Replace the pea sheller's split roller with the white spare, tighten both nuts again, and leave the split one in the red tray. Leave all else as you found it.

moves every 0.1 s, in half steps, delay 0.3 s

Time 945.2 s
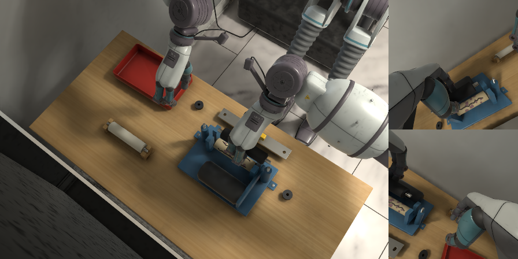C567 R469742383500600499440499420041t522527654i530589655m506589655e430660505 L515742341500600499559501580028t521467653i529418654m505418655e629706307

R579498431495500503500e514474368 L598498443t501483495i500510497e639478525
R579498431495500503500e521480370 L597498445t501485496m500506498e635474532
R579500431495500503500e526488373 L597498445i500509497e631474539
R577504432e531494376 L591500447t501483496i500510498e619472543
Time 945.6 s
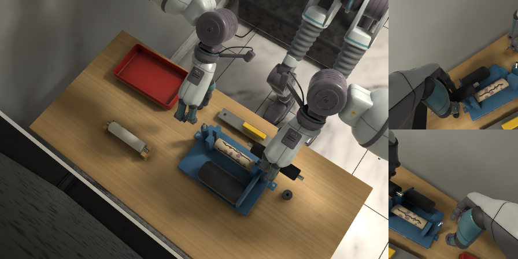C567 R484742369497600496440496420041t522527654i530589655m506589655e430655481 L535741329500600500559501580028t521467653i530418655m506418655e655702309

R575510432497500503500e536500381 L570502459t501482495i500510497m500507497
R568522438497500503500e535512391 L545504474i500511497
R546532457496500501500e527516422 L520502489
R523536477e517522454
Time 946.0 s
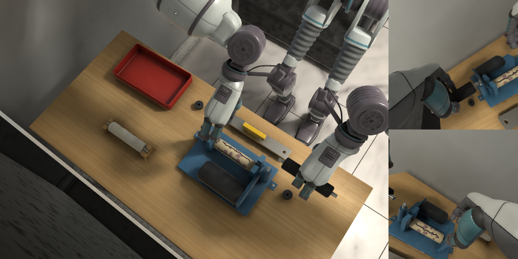C567 R500742354495600494440492420041t522527654i530589655m506589655e435652454 L554741318500600499559500580029t521467653i530418655m506418655e682697316

R507524494498500501500 Lt501481495
hold
hold
hold
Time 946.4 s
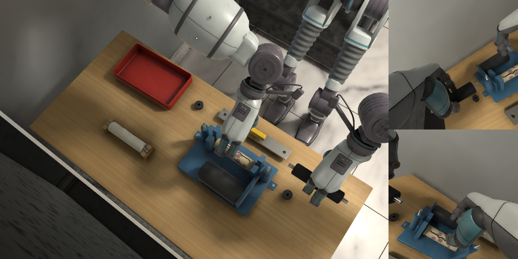C567 R508749346494600492440490420041t522527654i530589655m506589655e441655437 L558742315500600500559500580028t521467653i530419654m505418654e689695320

R496516501
R494532502
R493552504
R497562503 L500498500
